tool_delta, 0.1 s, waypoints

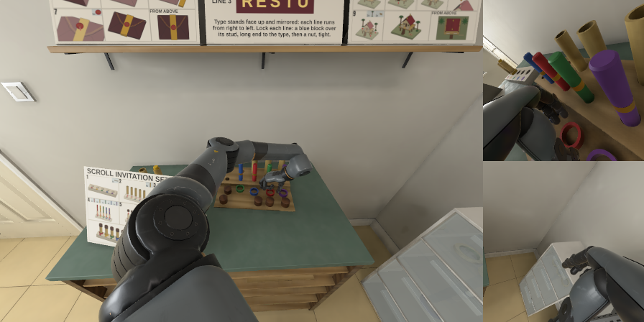R 515 206 55, 0 100 0, 79 0 61, 96, tips 17 -13 122, 29 106 123, 6 107 125, -18 107 121. L 150 597 560, -1 100 -1, 90 0 -43, 49, tips 17 -14 123, 27 -80 124, 6 -80 125, -13 -40 67. Base. Head 52 37. Camera 637, 0 60 80, 100 0 0

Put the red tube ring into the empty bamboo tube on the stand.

R500500500 L501499517500500500492t500493500i499505500m500506500r500500499 B501500500 E497500
